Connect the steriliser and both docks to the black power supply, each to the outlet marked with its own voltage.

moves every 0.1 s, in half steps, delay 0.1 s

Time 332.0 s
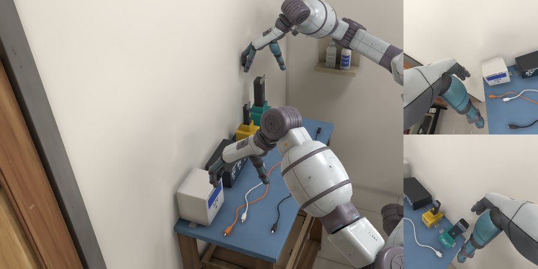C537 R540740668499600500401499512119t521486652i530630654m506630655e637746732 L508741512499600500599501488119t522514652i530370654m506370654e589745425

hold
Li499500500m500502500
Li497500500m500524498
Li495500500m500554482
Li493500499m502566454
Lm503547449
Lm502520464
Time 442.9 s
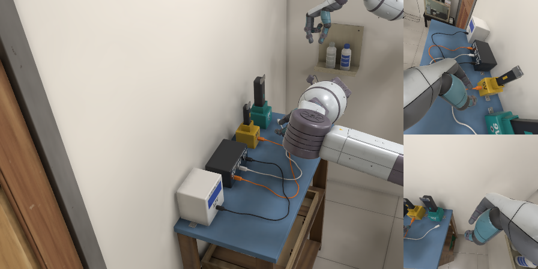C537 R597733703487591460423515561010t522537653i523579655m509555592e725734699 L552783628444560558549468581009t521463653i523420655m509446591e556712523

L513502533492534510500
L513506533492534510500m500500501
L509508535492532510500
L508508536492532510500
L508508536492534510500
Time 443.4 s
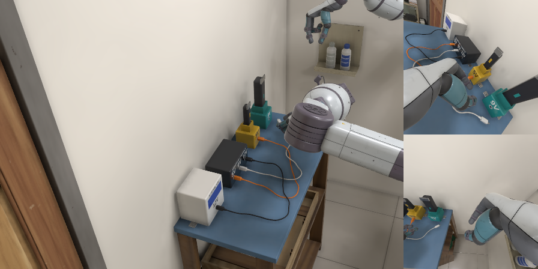C537 R597733703487591460423515561010t522537653i523579655m509555592e726734699 L555784637456560567572479566009t521463653i523420655m508446593e558708524

L509508535492534510500
L510510537492534510500
L512516543492534510500e499514506
L513522547492532510500e492540506
L512532545496522508500e487564506
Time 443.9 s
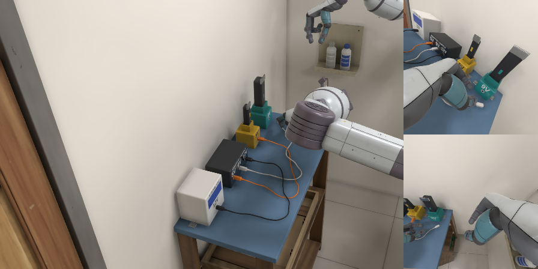C537 R597733703486591460423515561010t522537653i523579655m509555592e726734699 L559788648473563573591492541009t521463653i523420655m508446593e558710526

Re496502501 L511534541498512504500e492574513
L510532529e493568514
L505524518500502500500e493552505
L501508509e496538501
L502502503e495530496
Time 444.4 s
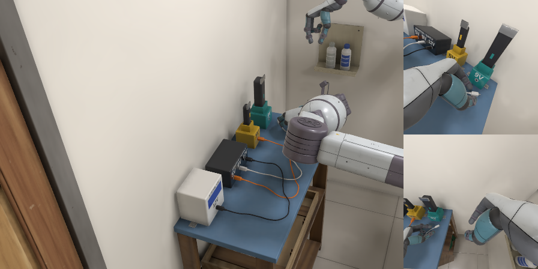C537 R596732703486591460423515561010t522537653i523579655m509555592e725734699 L561794656476563574593494535009t521463653i523420655m508446593e556725528

hold
L498502501
hold
hold
L493502505e497514495
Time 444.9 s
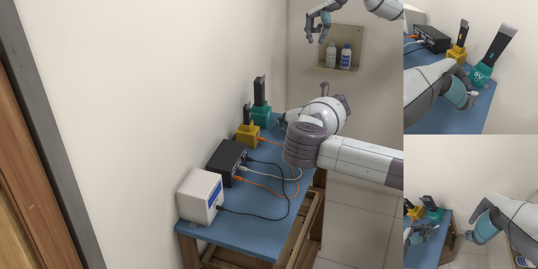C537 R597733703486591460423515561010t522537653i523579655m509555592e725735699 L561795656476563574593494535009t521463653i523420655m508446593e556727528

L487504509503502501500e495530493
L479512515e493544490
L475518517e495540493
L479526515e499534503
L487528513e500540500
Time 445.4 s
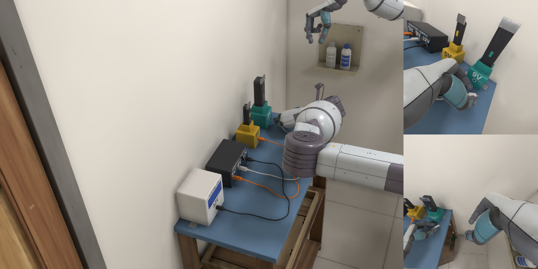C537 R597733703487591460423515561010t522537653i523579655m509555592e725734699 L556798659477562575594494534009t521463653i523420655m508446593e555736527

L496528508e500548500
L499520506e499542496
L499512503e499528496
L501508502e499514496
Le500504500
